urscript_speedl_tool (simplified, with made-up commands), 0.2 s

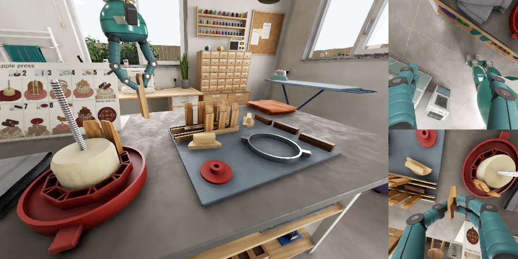R -142 36 347, 4 100 3, -81 5 -58, 8, tips 0 -13 144, 12 12 146, -12 12 146. L -402 -111 -232, 0 100 0, 74 1 67, 126, tips 0 75 145, 12 -74 147, -12 -74 147. Base. Head -42 26. Camera 1070, 0 44 90, 100 0 0

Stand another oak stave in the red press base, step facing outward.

right: speedl(in_tool([-0.010, 0.180, -0.082, 0.00, 0.09, 1.58]), a=5)
right: rq_move(255)
right: set_thumb([0.000, 0.000, 0.000])
right: set_index([0.000, 0.000, 0.000])
right: set_middle([0.000, 0.000, 0.000])
left: speedl(in_tool([0.000, 0.000, 0.000, 0.00, 0.00, 0.00]), a=5)
left: rq_move(0)
left: set_thumb([0.000, 0.000, 0.000])
left: set_index([0.000, 0.000, 0.000])
left: set_middle([0.000, 0.000, 0.000])
set_base([0.000, 0.000, 0.00])
set_head([0.00, 0.00])
